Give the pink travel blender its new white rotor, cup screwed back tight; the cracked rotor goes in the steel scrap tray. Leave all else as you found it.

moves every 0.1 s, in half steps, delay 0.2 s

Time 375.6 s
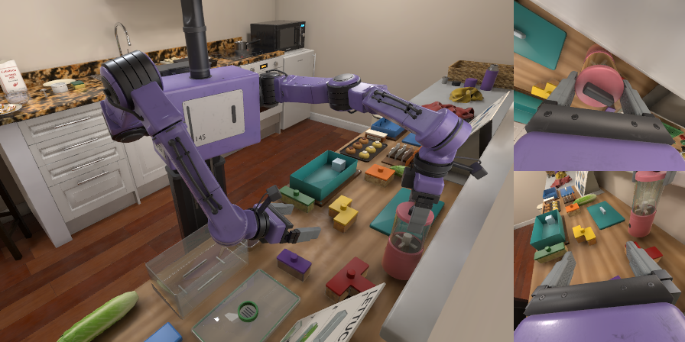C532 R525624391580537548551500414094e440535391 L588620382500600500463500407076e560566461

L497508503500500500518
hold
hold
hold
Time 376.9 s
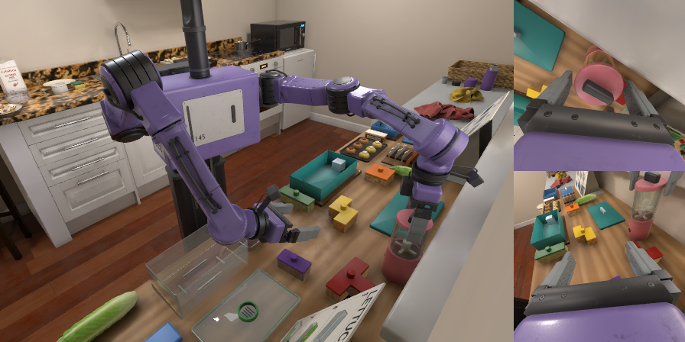C532 R525624391580537548551500414094e440535391 L588622382500600500463500407094e561567461

L498436501
L497424505
L492418512
L481422528
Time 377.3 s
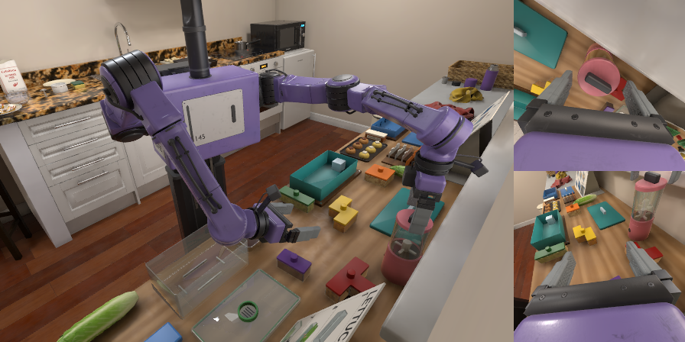C532 R525624391580537548551500414094e440535391 L588613382500600500463500407094e560564461

L473428540
L473442543
L478458536
L485478523
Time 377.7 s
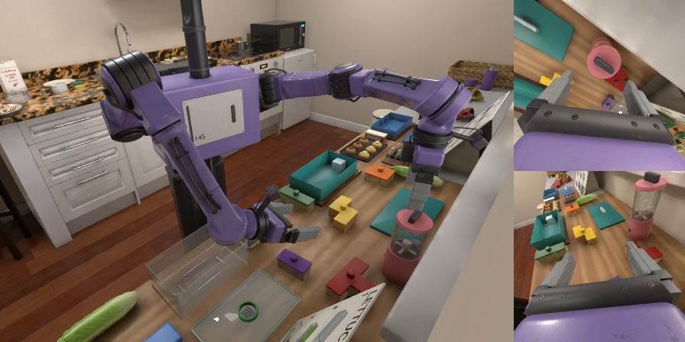C532 R525624391580537548552500414094e440535391 L584600387500600499463500407094e564557469

L492492509
hold
hold
hold
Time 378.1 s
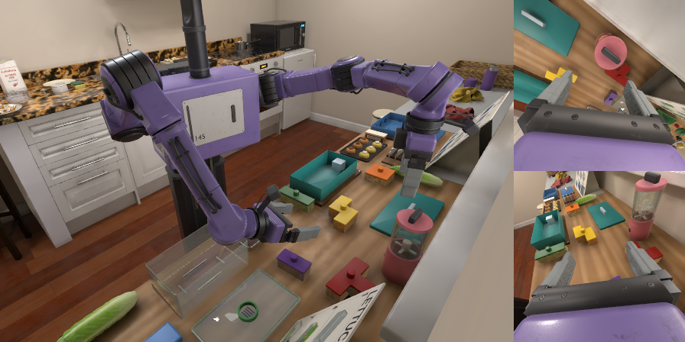C532 R525624391580537548551500414094e440535391 L582597390500600500463500407094e566555472

hold
hold
L500502500
L500504500
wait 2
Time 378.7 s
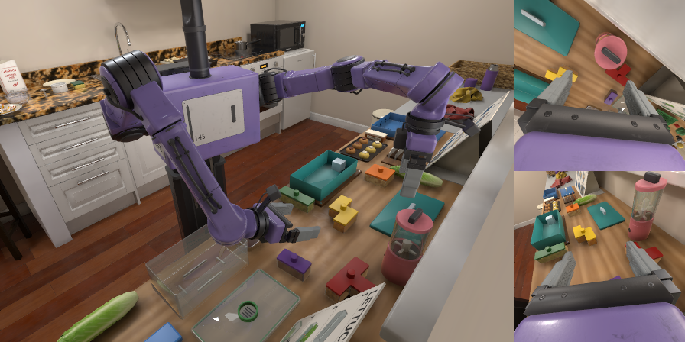C532 R525624391580537548551500414094e440535391 L582598390500600500463500407094e566555472

L500500500
hold
hold
hold
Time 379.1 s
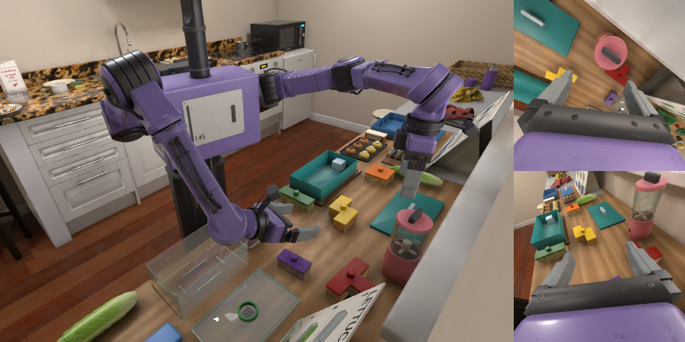C532 R525624391580537548551500414094e440535391 L582598390500600500463500407094e566555472

hold
hold
hold
hold
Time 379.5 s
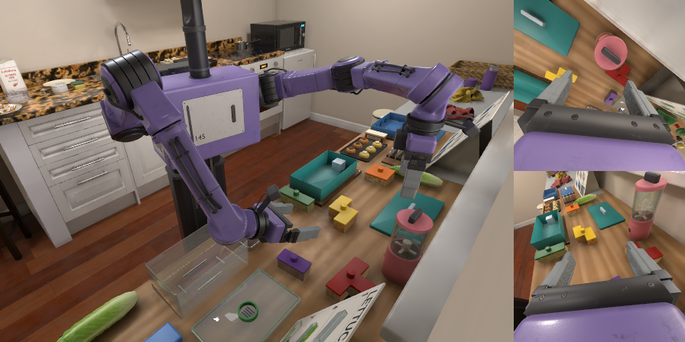C532 R525624391580537548551500414094e440535391 L582598390500600500463500407094e566555472

done
